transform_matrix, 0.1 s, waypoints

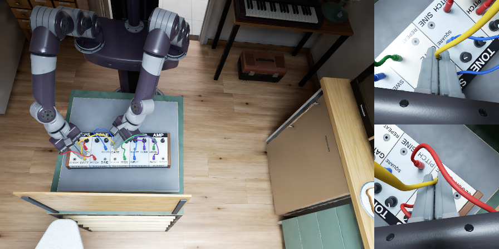R 581 -152 100, 32 40 -86, 78 -63 0, 6. L 537 -29 102, 33 -45 -83, -80 -60 1, 5. Base. Camera 925 106 1111, -43 13 -89, 1 99 14
right matrix: 0.540 0.777 0.323 0.581 0.669 -0.629 0.396 -0.152 0.511 0.003 -0.860 0.100; gripper: 0.006
left matrix: 0.501 -0.800 0.330 0.537 -0.663 -0.600 -0.448 -0.029 0.556 0.006 -0.831 0.102; gripper: 0.005
base: 0.000 0.000 0.000

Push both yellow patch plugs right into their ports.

right matrix: 0.535 0.782 0.319 0.581 0.670 -0.623 0.404 -0.151 0.515 -0.002 -0.857 0.099; gripper: 0.000
left matrix: 0.503 -0.798 0.332 0.536 -0.662 -0.603 -0.445 -0.029 0.555 0.004 -0.832 0.087; gripper: 0.000
